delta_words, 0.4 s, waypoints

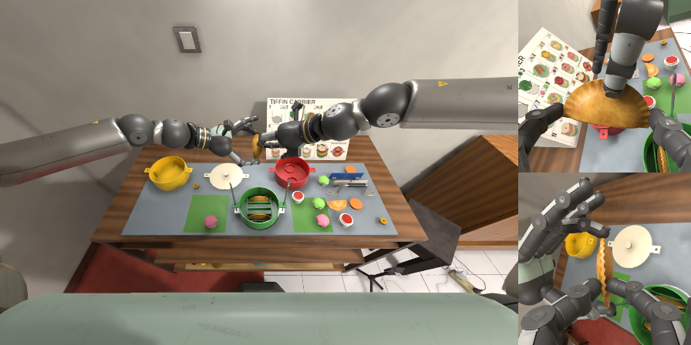R 16 373 400, -67 63 39, 74 60 30, 4, tips 0 -12 145, 23 90 139, 0 10 146, -23 90 138. L -16 395 415, 87 42 25, 7 39 -92, 81, tips 0 52 145, 23 -88 139, 0 -47 146, -23 -89 140. Base. Head 0 52. Camera 699, 0 79 61, 100 0 0

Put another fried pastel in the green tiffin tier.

R close 4t500503499i500499501m500495498r500499501 L right 0 open 10t500506500i500497498m500493500r500497498 B500500500 E501500
